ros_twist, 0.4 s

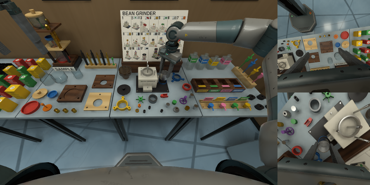R 649 -181 85, 0 -1 -100, 77 64 0, 51. L 478 407 351, 0 0 -100, 0 100 0, 128. Base. Camera 131 0 544, 61 -1 -79, -1 -100 0

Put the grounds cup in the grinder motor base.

right_twist: {linear: {x: 0.000, y: 0.001, z: -0.052}, angular: {x: 0.02, y: 0.00, z: 0.00}}
right_gripper: {position: 0.048}
left_twist: {linear: {x: 0.000, y: 0.000, z: 0.000}, angular: {x: 0.00, y: 0.00, z: 0.00}}
left_gripper: {position: 0.128}
cmd_vel: {linear: {x: 0.000, y: 0.000}, angular: {z: 0.000}}
